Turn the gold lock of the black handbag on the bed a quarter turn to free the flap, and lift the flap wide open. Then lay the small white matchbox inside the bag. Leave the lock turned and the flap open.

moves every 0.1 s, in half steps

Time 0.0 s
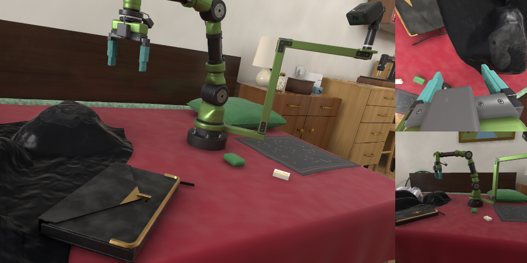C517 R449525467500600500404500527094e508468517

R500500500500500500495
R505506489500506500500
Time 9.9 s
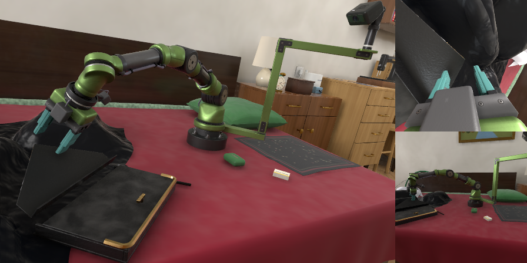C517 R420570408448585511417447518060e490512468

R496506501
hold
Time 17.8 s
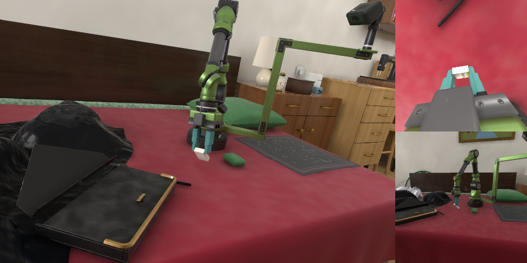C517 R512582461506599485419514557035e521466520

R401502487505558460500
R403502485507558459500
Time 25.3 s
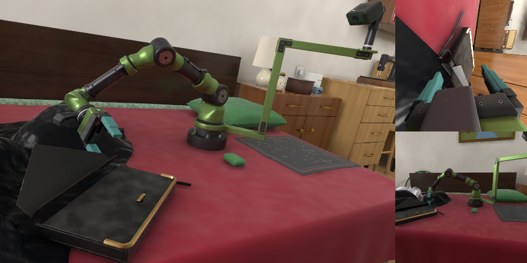C517 R448578434565543437543411483094e472510483

R471448547512506511500
R489430530507504506500
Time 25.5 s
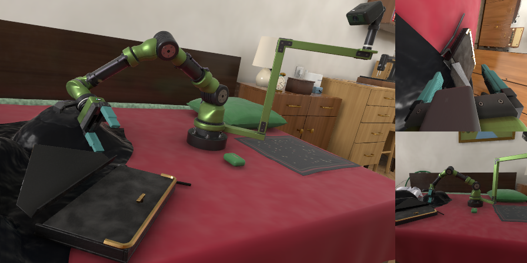C517 R446572439562547438545413479094e474504485

R498436520505504505500
R499456512
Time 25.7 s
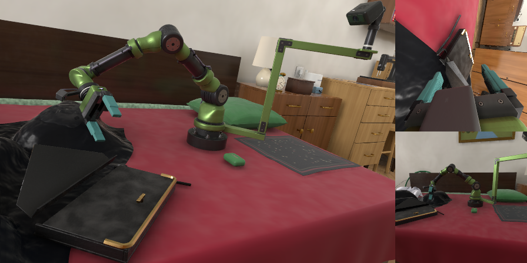C517 R445565441560550437547415477094e477499488

R499480506
R500494500
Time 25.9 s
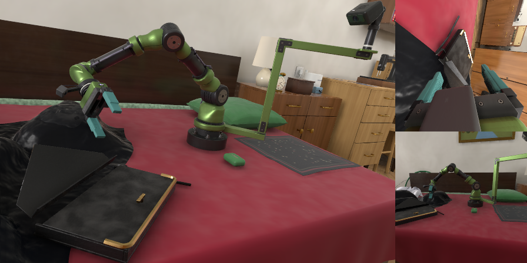C517 R445564441560550438547415477094e477497488

R500500498500500500500
hold
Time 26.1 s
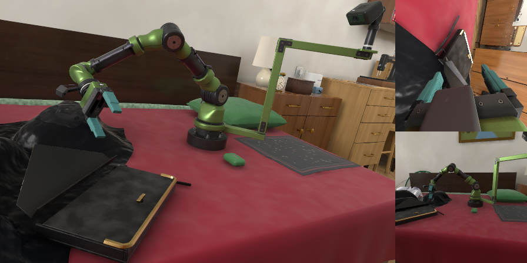C517 R445564441560550438547415477094e478497488

R500500500
hold
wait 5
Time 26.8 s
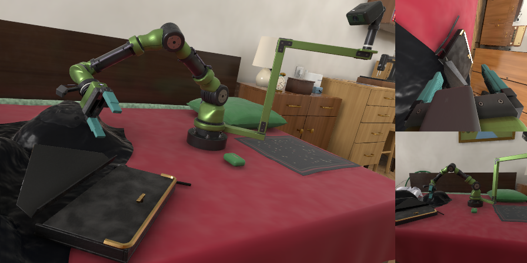C517 R445564441560550438547415477094e478497488

hold
hold
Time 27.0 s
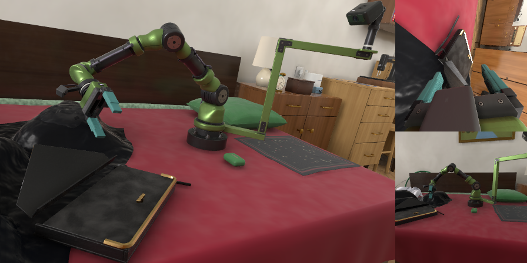C517 R445564441560550438547415477094e478497488

hold
hold
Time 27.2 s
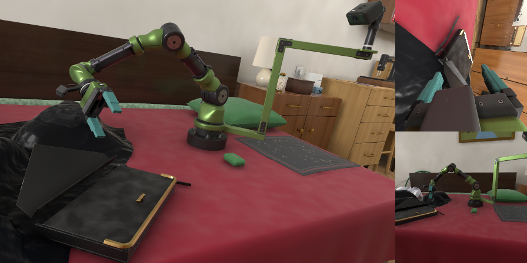C517 R445564441560550438547415477094e478497488

hold
hold
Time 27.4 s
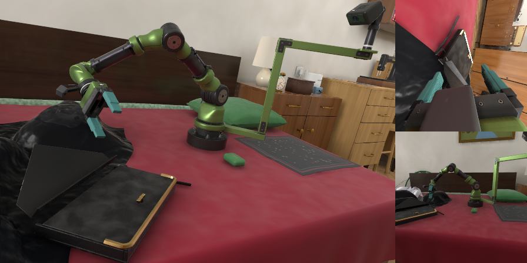C517 R445564441560550438547415477094e478497488

done
